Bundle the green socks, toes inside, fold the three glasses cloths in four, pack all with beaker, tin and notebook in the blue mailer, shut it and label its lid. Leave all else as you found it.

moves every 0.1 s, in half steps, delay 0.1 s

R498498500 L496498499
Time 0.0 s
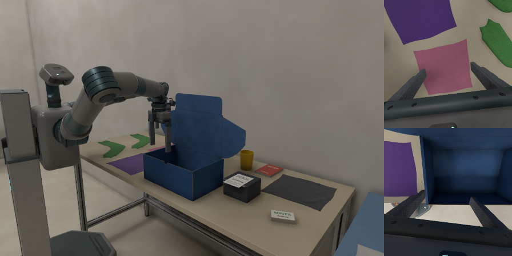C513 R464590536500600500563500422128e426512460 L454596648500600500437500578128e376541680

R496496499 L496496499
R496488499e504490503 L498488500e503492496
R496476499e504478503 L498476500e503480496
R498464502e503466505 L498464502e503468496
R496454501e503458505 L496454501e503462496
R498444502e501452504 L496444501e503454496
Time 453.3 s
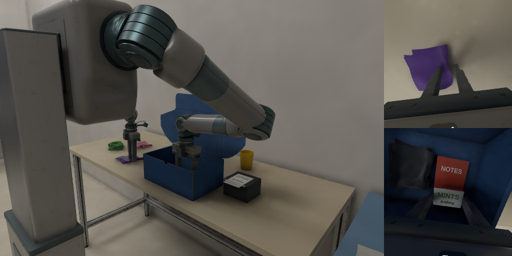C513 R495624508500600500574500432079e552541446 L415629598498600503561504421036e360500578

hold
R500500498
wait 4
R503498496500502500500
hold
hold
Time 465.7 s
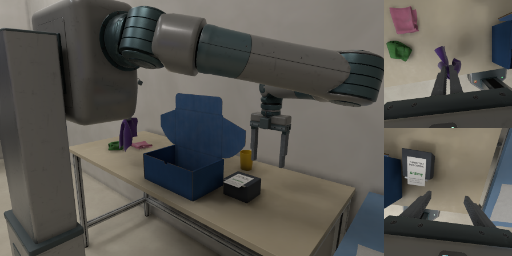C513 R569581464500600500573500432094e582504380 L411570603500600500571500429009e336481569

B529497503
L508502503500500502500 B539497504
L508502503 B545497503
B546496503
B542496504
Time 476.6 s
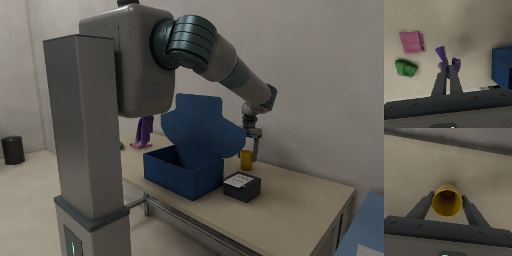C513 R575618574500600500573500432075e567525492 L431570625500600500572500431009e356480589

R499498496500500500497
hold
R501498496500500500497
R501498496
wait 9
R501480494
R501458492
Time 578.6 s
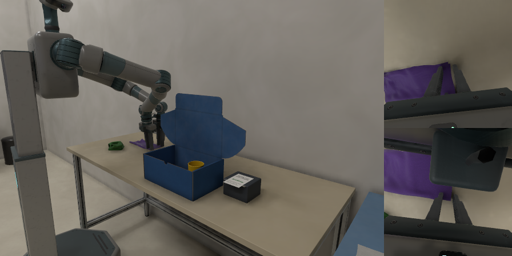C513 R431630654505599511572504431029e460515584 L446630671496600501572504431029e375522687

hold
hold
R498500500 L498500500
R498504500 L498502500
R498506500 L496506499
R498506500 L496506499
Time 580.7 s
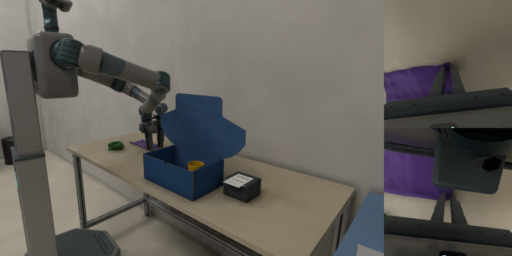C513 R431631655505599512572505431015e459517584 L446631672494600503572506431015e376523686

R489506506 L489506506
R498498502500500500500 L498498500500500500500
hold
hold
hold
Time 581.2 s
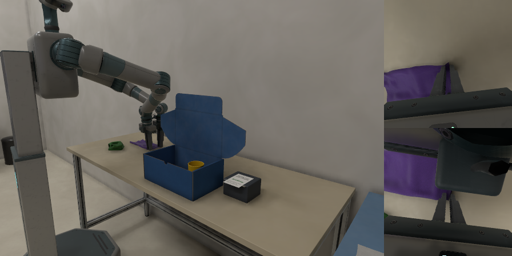C513 R430631655504599512572505431011e459517584 L445631672494600504572507431012e376523686

hold
hold
R498498498500500500503 L498500500500500500503
R498500500500500500497 L496500501500500500497
R496502501500500500495 L496500501500500500496
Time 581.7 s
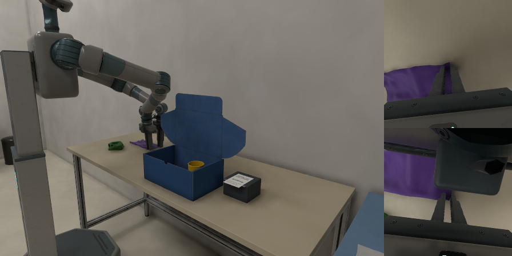C513 R430631655504599512572506431007e459517583 L446631672494600504572507431009e376523686

R495502503500500500497 L493500503500500500497
R493502503 L493500503500500500497
R493504503 L493500503500500500497
R493502503 L493498505
R493502505
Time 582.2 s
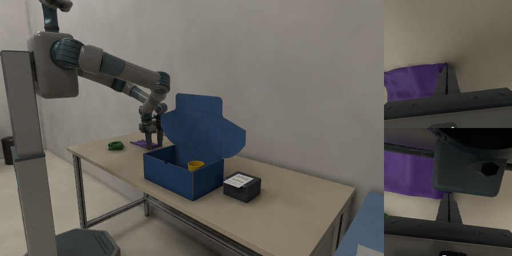C513 R430631655504599512572505431002e459517584 L445631673494600504572507431002e375523687

R493502503502500500497 L495500503
R493500503
L498500500500500500506
R496500499500500500504
hold
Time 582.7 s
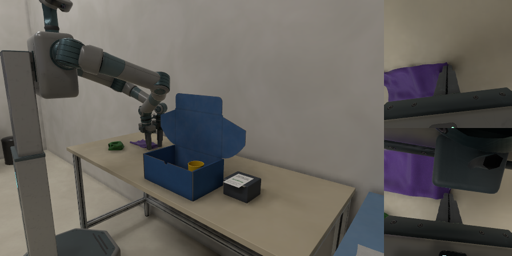C513 R429631656504599512572506431002e459517584 L445631673494600504572507431002e375523687

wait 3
R496494501 L496494501
R493486503 L493486503
R491474505 L491472505500500498500
R489464506 L489462506
R489460508 L487460506498500498500
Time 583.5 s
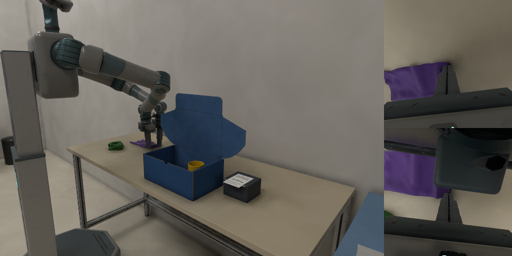C513 R428627657504599512572506431002e459515585 L444627674495600504572507431002e374520691

R491462509 L487462508
R491470507 L491468505
R493478503 L491478505
L494488501
hold
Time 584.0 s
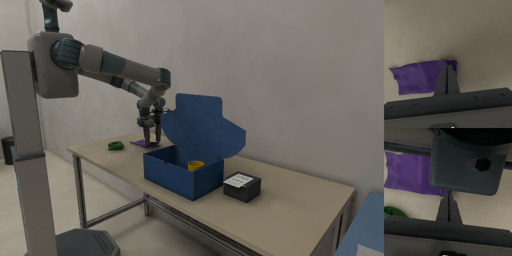C513 R427621659504599512572506431002e460512586 L442621676495600503572506431002e371517695

L498496498
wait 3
R498504498 L500504498
R501510496502500500500 L500510498
R503518492e501508492 L501520496
R508526489504500503500e501514490 L503526494502500502500
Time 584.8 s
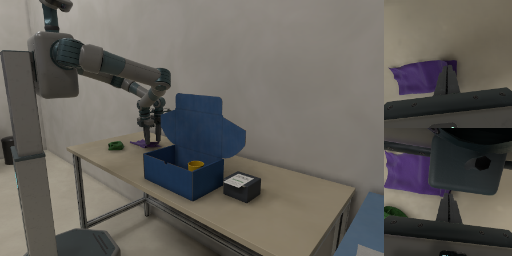C513 R427622658504599513572506431002e460513585 L442622675495600503572506431002e372518694

R508528489 L503530492
R508528489504498503500 L503528492504500503500
R505522493 L503522496
R503516494 L501516496
hold
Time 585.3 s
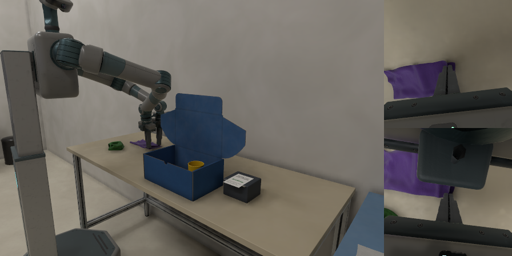C513 R429629656502599515572509432002e460516582 L443628674493600504572508431002e374522689

L498502500
hold
hold
hold
hold
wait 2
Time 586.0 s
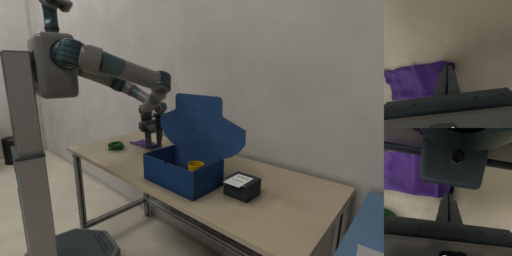C513 R429629657502599515572509432002e460516582 L443629674493600504572508431002e374522689

hold
L500500498500500500510
L503500496500500500514
L505500493498500500500
L507498491498500498510
L508498489498500498500
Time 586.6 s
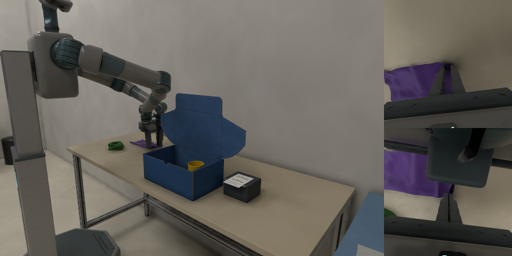C513 R429629656502599515572509432002e460516582 L444630673493600504572507431026e375523688

L508498489498500498504
L505498491
L503498494498500498500
hold
hold
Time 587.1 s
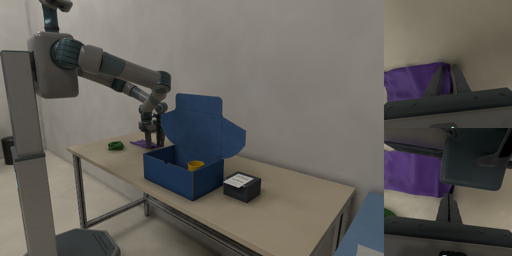C513 R429629656502599515572509432002e460516582 L446630672495600503572506431030e375523687

hold
L498496500
L496494501498500498496
L491490507499500496500e491490517
L488492510499500494500
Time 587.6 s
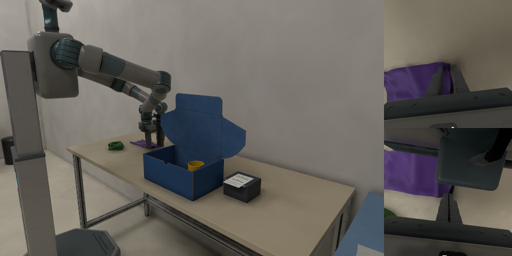C513 R429629656502599515572509432002e460516582 L445629672496600502572504431026e374523689

L488496510
L488504510
L491506505
L494508501
hold
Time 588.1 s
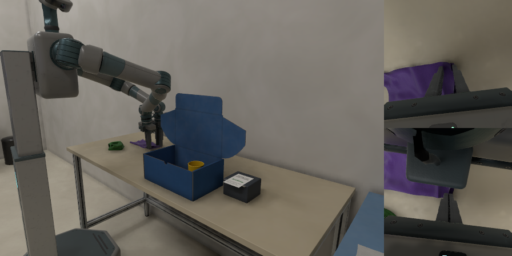C513 R429629657502599515572509432002e460516582 L444630674498600502572503431026e372522692

hold
L500498500500500500497
hold
hold
hold
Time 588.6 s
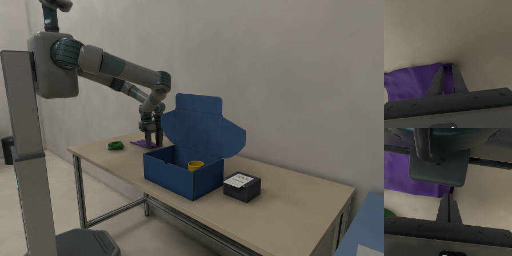C513 R429629656502599515572509432002e460516582 L444630674498600502572503431023e372522691

hold
L498500498
L498502498
L498504500
L498506500
L498506500
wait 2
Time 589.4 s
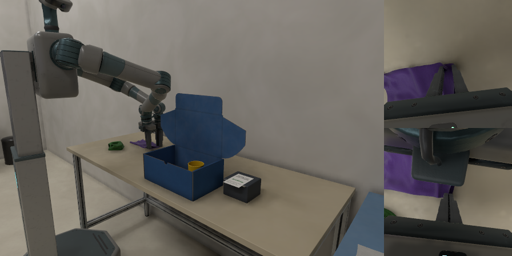C513 R429629656502599515572509432002e460516582 L444631674498600501572502431023e372523691

hold
L496506499500500500497
L496504501
L493504503502500500497
hold
L492506503502500502497
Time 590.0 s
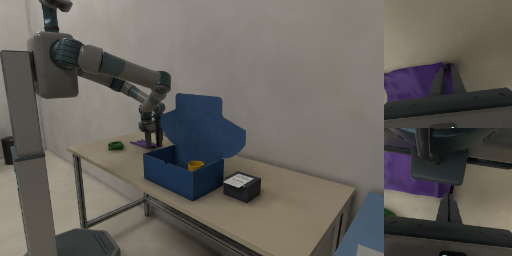C513 R429629656502599515572509432002e460516582 L444631674498600501572502431017e372523691

L491504505
L491504505502500502497
hold
L493506503502500500497
L493506503
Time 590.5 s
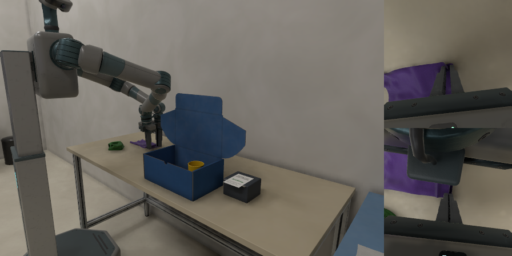C513 R429629656502599515572509432002e460516582 L443631675497600502572503431008e372523691

L493504505502500502500
hold
hold
hold
L494504501502500500497
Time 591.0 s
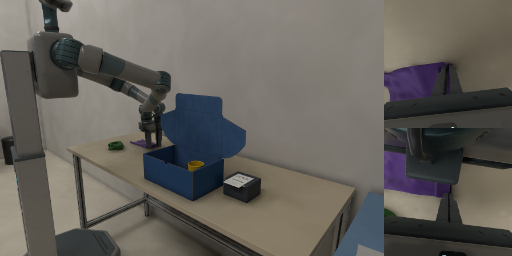C513 R429629656502599515572509432002e460516582 L443631675496600502572504431008e372523691

L493502503
L493502505
L493500505500500500497
L493500505
hold
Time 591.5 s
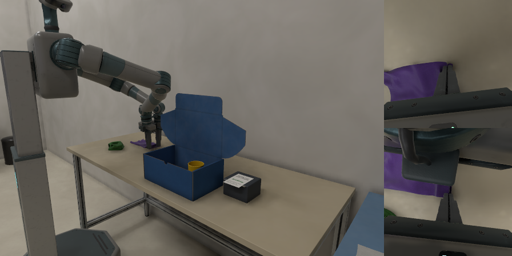C513 R429629657502599515572509432002e460516582 L442631676496600502572504431002e371523692

L495500503500500500506
hold
hold
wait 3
R498494500 L496494501
R496486501 L495486503
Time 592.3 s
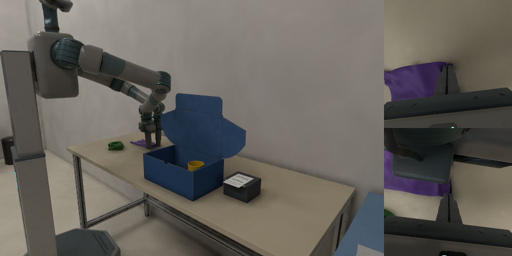C513 R429629656502599515572509432002e460516582 L442631676496600502572504431002e371522693

R491476505498502498500 L493474505
R489470506497502495500 L491464507500498498500
R487466508495500495500 L489460506
R489468508495500495500 L489462506
R491474507 L491468505
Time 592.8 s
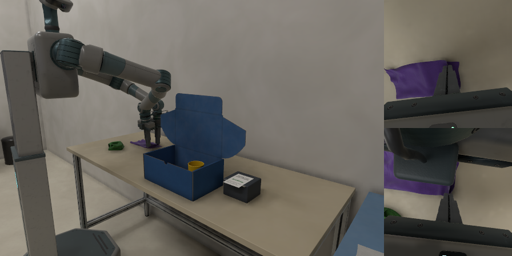C513 R428624658505599513572506431002e459513585 L440625678497600503573504431002e368518698

R493482503 L493478503
R496488501498500498500 L496486501
R498494500
L498496498
hold
